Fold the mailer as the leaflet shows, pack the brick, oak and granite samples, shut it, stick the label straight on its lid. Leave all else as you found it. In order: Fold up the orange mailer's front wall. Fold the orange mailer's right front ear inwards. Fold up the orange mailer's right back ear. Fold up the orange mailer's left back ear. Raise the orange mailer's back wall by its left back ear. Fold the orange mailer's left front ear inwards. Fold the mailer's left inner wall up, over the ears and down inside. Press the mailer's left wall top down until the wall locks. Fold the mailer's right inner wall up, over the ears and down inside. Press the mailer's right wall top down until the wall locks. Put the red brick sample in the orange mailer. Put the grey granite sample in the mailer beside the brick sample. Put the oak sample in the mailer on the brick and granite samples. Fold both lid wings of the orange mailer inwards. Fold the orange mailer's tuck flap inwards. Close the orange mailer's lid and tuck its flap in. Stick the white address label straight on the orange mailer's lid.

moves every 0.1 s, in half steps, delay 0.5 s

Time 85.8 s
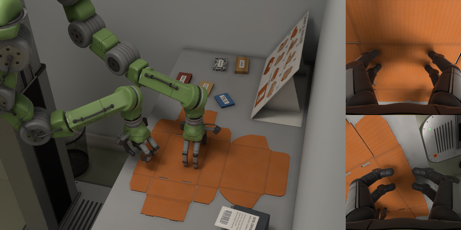C540 R463804556511599495418511556034t518475631i518525631m482525631r482475630e383755543 L510808562500600500471500404106t518561646i518440646m482439647r482561646e450736608

hold
R502502498
R502510498502500500500
R502518498
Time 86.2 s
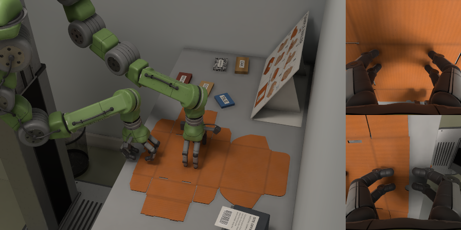C540 R463809560513599496404514526034t518475631i518525631m482525631r482475630e382755543 L510808562500600500471500404106t518561646i518439646m482439647r482561646e450736608

R504516498
R508512498 Lm500523502
R512508496
R514506496500500498500i500501500
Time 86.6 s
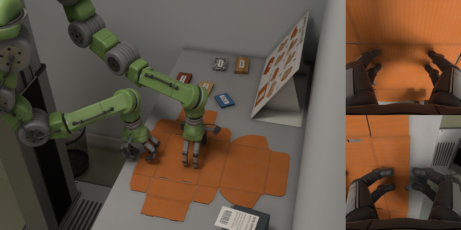C540 R463809560513599495404514526034t518475631i518525631m482525631r482475630e382755543 L510808562500600500471500404106t518561646i518439646m482439647r482561646e450736608

R512504496 Lm500522503r500484504
R510504496498500494500
R508500496496500488500
R506496498494500480500m500498500 Lr500484503
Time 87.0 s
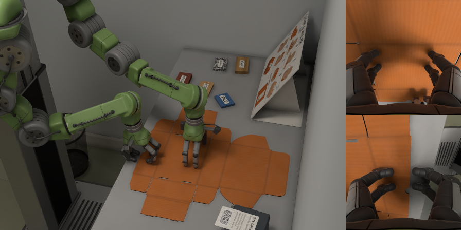C540 R464812559513599497404513526034t518475631i518524630m482525630r482475630e382756543 L510808562500600500471500404106t518561646i518439646m482439647r482561646e450736608

R506494498492500474500
R506490496492500472500i500497500m500497500
R506486496492500470500i500496500m500496500 Lr500484502
R508484496490500468500m500495499
